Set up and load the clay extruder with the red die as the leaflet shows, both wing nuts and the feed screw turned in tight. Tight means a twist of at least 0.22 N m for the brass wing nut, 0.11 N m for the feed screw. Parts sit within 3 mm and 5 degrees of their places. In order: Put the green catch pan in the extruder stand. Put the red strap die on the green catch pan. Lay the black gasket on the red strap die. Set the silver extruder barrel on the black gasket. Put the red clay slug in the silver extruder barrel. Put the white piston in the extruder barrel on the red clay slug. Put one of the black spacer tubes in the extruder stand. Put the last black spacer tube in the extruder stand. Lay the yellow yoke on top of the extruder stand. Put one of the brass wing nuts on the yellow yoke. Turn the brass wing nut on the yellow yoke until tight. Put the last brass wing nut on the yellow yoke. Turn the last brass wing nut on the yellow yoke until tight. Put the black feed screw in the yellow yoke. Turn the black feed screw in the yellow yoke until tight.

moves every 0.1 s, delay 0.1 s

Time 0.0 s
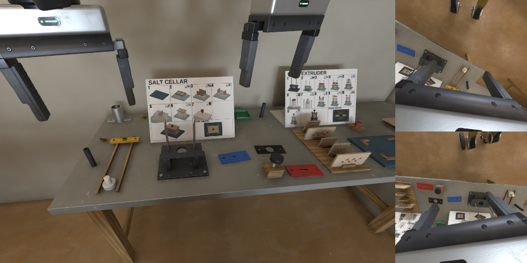C536 R534528330500600500409500459110e592485290 L458532309500600500409500459110e409503263 E476536

hold
R501500500
R504500500500502500500
R508501500501505499500
R514502500502507498500e507500491
R519502500502509498500e509500488
R524503499502512498500e512502486
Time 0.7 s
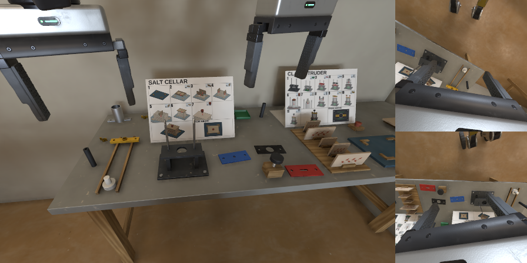C536 R538528330501600501406502466110e594485287 L458532309500600500409500459110e409503263 E476536

R527505498502515498500e515504484
R530506496502517499500e516506482
R532508495502518499500e517508480
R532511493502518499500e518511480
R532514492502519499500e518513481
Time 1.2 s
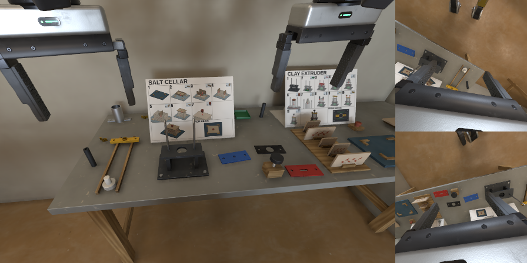C536 R553531329504600504400505494110e603488278 L458532309500600500409500459110e409503263 E476536

R530517490501519500500e518516482
R526519489500518500500e517518483
R522520488499517501500
R518522488499516501500e515521487
R513523488499514502500e514522489
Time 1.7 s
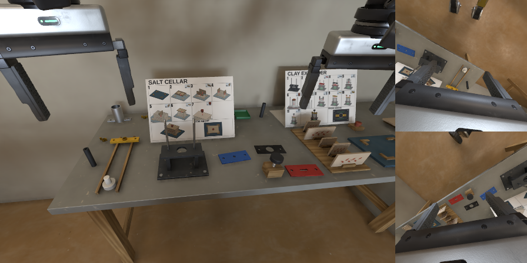C536 R569541324505600504404504529110e613498268 L458532309500600500409500459110e409503263 E476536

R509522489499513502500e512522492
R505521490499511501500e510521495
R502520491499509501500e508520497
R499519492499508502500e506519498
R498516493499507502500e505517499
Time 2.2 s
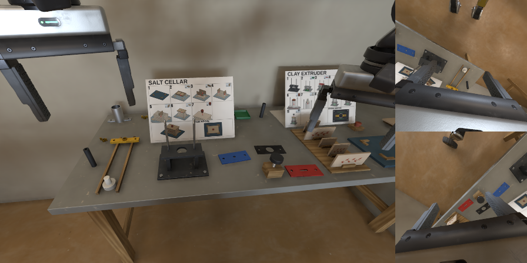C536 R573553318502600502414501551110e620510264 L458532309500600500409500459110e408503263 E476536

R497513494499505501500e504514501
R497510496499504500500e504511501
R497508497e502508502
R498505498500501501500e501506500
R499502498500501501500
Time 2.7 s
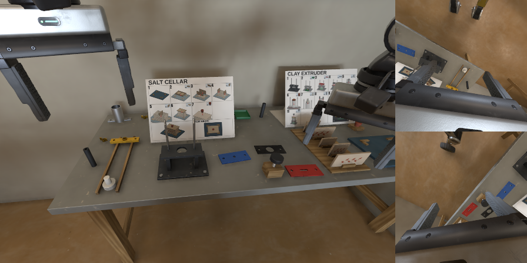C536 R572560315501600500419500558110e621517264 L458532309500600500409500459110e409503263 E476536

hold
R500500500
hold
hold
B501500498
B507500489
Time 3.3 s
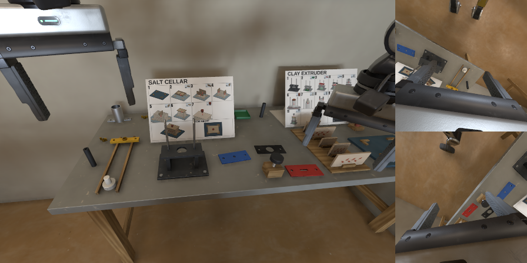C536 R571561314500600500419500559110e622518264 L458532309500600500409500459110e409503263 E476536

B517500474
L500501502 B527499459
R500501501 B535498447
B541498439
L501500501 B544497433
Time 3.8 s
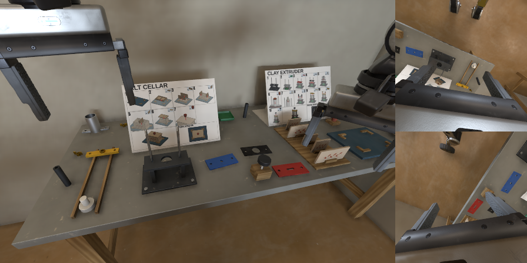C536 R572561314500600500419500559110e622518265 L458532309500600500409500459110e409503259 E476536

B545497430
B544497431
R501500500 B541498436
B536498445
B529499456
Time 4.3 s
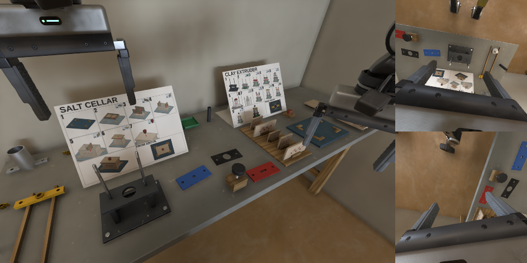C536 R572561314500600500419500559110e622518264 L458532309500600500409500459110e409503259 E476536

B520499469
B511499483
R499500499 L499499498 B505500499
R499500500 B509501517
L499500499 B519501534
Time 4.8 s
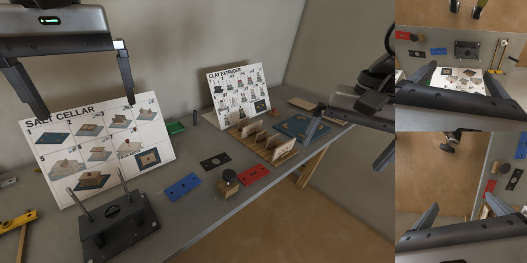C536 R571561314499600500419500559110e622518263 L458532309500600500409500459110e409503264 E476536

R498500503 L498502502 B529501548
L498502502 B536501559
B540502564
B540503564
R499500500 B536502559
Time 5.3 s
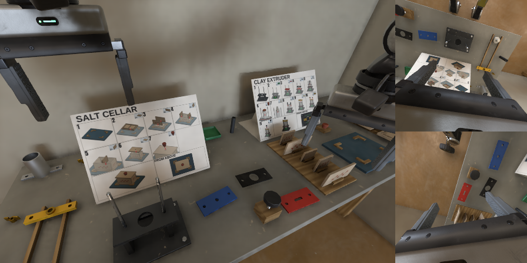C536 R571561315500600500419500559110e624518259 L458532309500600500409500459110e410503263 E476536

B530501550
B521501536
B511501520
R501499498 L501499499
R502500498 L502499499
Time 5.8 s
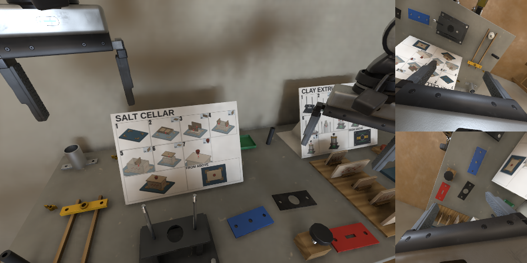C536 R571561315500600500419500559110e622518264 L458532309500600500409500459110e409503263 E476536

hold
R500500500
hold
hold
hold
Re501505502
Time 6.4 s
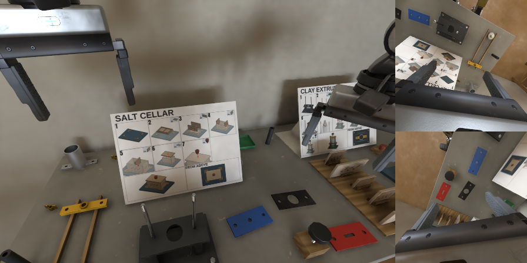C536 R571561314500600500419500559110e622518264 L458532309500600500409500459110e409503263 E476536

Re502513505
Re502517507
Re501515507
Re501515507
Re500515508
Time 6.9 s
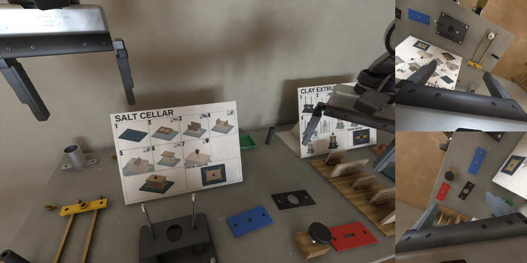C536 R571561314500600500419500559110e622524266 L458532309500600500409500459110e408503263 E476536

Re500514507
Re499512507
Re500510505
Re500509505
Re500509506
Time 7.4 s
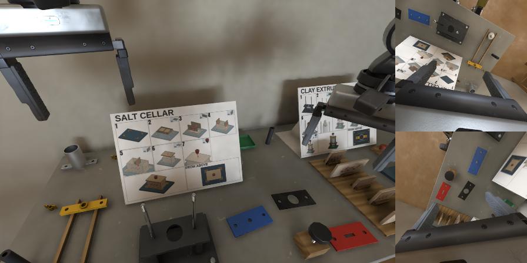C536 R571561314500600500419500559110e622531270 L458532309500600500409500459110e409503263 E476536

hold
hold
hold
R498492509499503501496 L490493498e496490491
R496485520498508501489 L478489497e490482482
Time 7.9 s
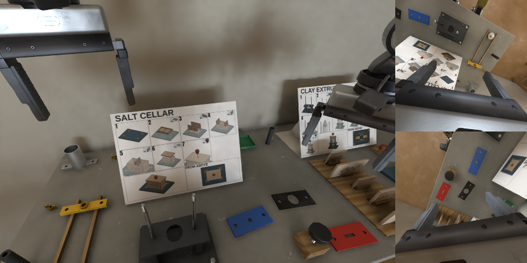C536 R571561314500600500419500559110e622533271 L458532309500600500409500459110e408503263 E476536

R494488527498512502500 L466497496e482484474
R493496530497515503493 L458511495e476492471
R493501531497517503500 L456519494e473503474
R493503532498518503492 L457523494e473513479
R493504532498517504500 L458527495e474518481
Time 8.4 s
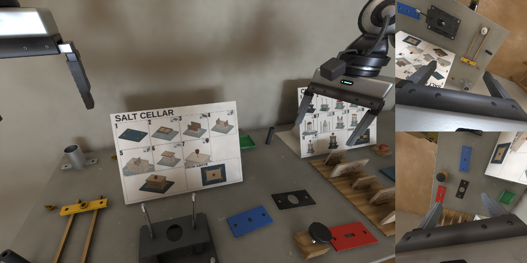C536 R568556329495600495436500577092e617532285 L439534306500600500409500459110e398498250 E476536

R494506532498517504493 L459529495
R494507532498517504500 L462530495
R493508532499517504492 L463532495
R493509532499518504500 L466534495
R493509531499518504493 L470536496
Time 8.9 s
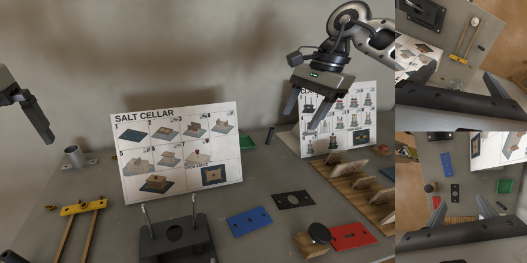C536 R564560347485599494464500593069e611532295 L417550303500600500409500459110e385509240 E476536

R493510531500517504500 L479533497
R494511532500517505492 L488527498
R494512532500517505500 L495515499
R494513531501517504493 L499505500
R494513530501517504500
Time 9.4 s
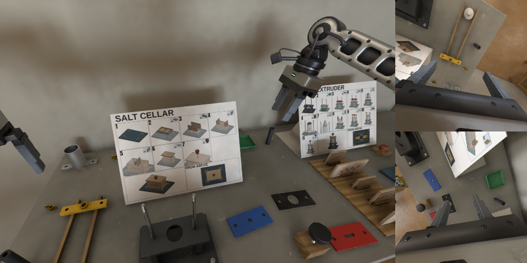C536 R561566364475597499497501600054e605533303 L407566302500600500409500459110e381517235 E476536

R494514530501517505492
R494516530502517505500e491501510
R494517530502517504493 L500499500
R495517529502517504500
R495519528502518504493
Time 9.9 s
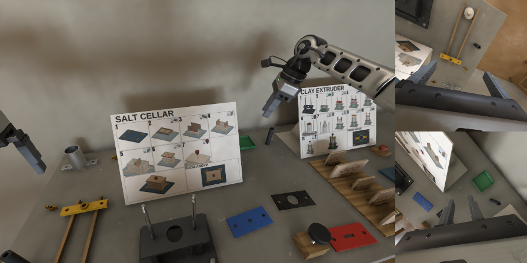C536 R557575381468594509530501595032e599535309 L407567302500600500409500459110e380518235 E476536

R495519528503518504500 L500500500
R495521527503517504492
R496522525503517504500
R496524524504517504493
R497525522504517503500
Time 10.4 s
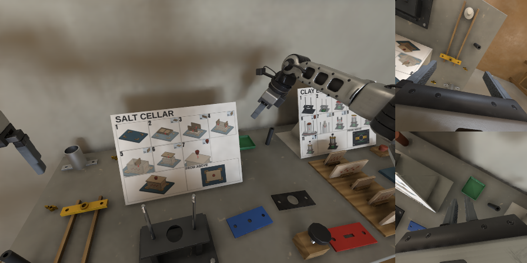C536 R555586396467591524560501580017e593540314 L407567302500600500409500459110e381518235 E476536

R498526521504518503496
R498527519504518503500
R499529516504517503495
R499530514504517502500
R500530512504517502500
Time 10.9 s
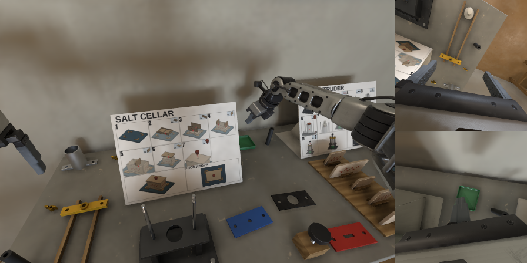C536 R553601407472587540583501556000e588546316 L407567302500600500409500459110e380518235 E476536

R499531510505517502500
R501532507505517501500
R501530505504514501500
R501526503503510501500e493508503
R500516501 Le501498499
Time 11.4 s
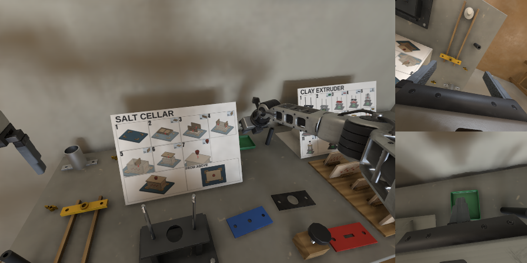C536 R553618412484583554596500528000e584553317 L407566302500600500409500459110e380518235 E476536

R501504501500502500500
R501500500500501500500
hold
hold
hold
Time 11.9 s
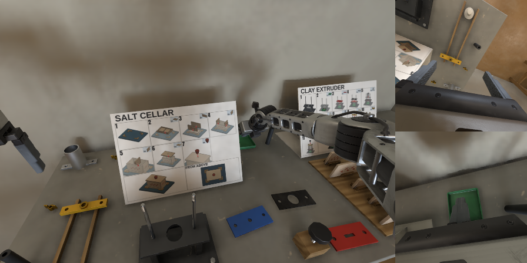C536 R553622413487582556597500523000e583553317 L407566302500600500409500459110e381516235 E476536

R500507500
R501515500
R500517499
R500514499
R500512500
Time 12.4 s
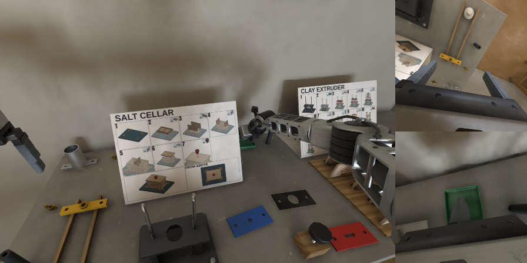C536 R554627412487582556597500523000e581555317 L407566302500600500409500459110e381516235 E476536

R500512500
R500508500
R502506498
R507506492
R514506485
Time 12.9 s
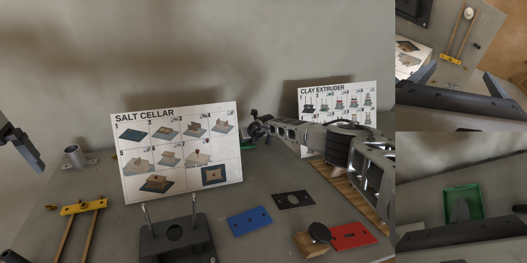C536 R554630413486581557597501523000e579558318 L407566302500600500409500459110e381516235 E476536

R518506481
R518506481
R517506481
R518506480
R518506480
